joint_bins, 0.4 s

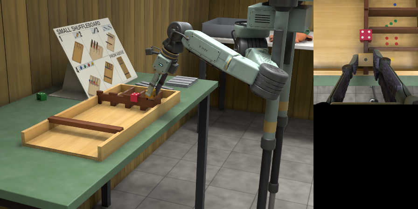R joints -118 83 70 137 88 85 -19, 525 255 95, 43 1 -91, 2 -100 0, 31. Torso joints 609. Base. Camera -140 1724 543, 38 -87 -30, -91 -41 1

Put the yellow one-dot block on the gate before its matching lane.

127 126 131 129 129 128 129 0 128 128 128 128
